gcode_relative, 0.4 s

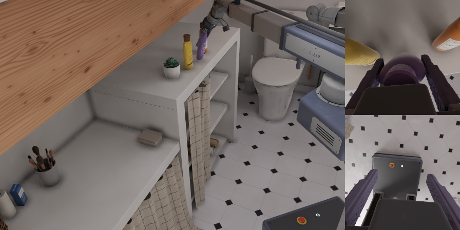R 466 -27 1033, 0 0 -100, 0 -100 0, 80. L 864 327 1063, 37 32 -87, 64 -77 0, 61. Camera -620 887 1733, 79 -19 -58, -29 -95 -8

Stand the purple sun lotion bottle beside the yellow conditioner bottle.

T1 G91 G1 X0.3 Y-0.2 Z-0.1
T2 G91 G1 X26.4 Y14.4 Z-13.6 A-5.0 B6.4 C-3.2 S52.9
